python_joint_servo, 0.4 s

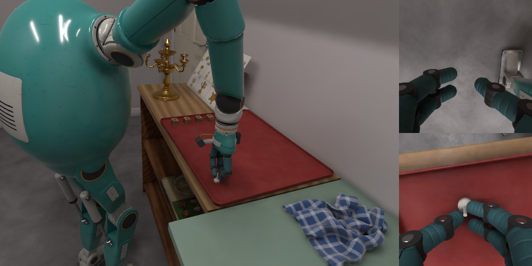R joints 52 132 -106 132 84 -31 -43, 99 -520 853, 1 -1 -100, 58 81 -1, 3, tips 0 -10 145, 12 9 147, -12 10 147. L joints 24 44 -98 71 -158 27 -7, 131 330 428, 1 0 -100, 0 -100 0, 20, tips 0 19 146, 12 -18 147, -12 -18 147. Torso joints 487. Base. Camera -451 -794 1314, 74 48 -48, 58 -81 8
right.servo_j([0.910, 2.301, -1.858, 2.310, 1.466, -0.533, -0.759])
right.gripper.move(0.003)
right.move_thumb(0.000, -0.010, 0.145)
right.move_index(0.012, 0.009, 0.147)
right.move_middle(-0.012, 0.010, 0.147)
left.servo_j([0.416, 0.762, -1.705, 1.231, -2.750, 0.473, -0.129])
left.gripper.move(0.020)
left.move_thumb(0.000, 0.019, 0.146)
left.move_index(0.012, -0.018, 0.147)
left.move_middle(-0.012, -0.018, 0.147)
torso.move(0.487)
base.move(0.000, 0.000, 0.000)

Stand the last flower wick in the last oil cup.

right.servo_j([0.911, 2.324, -1.842, 2.320, 1.496, -0.549, -0.787])
right.gripper.move(0.000)
right.move_thumb(0.000, -0.005, 0.144)
right.move_index(0.012, 0.005, 0.145)
right.move_middle(-0.012, 0.005, 0.146)
left.move_thumb(0.000, 0.019, 0.145)
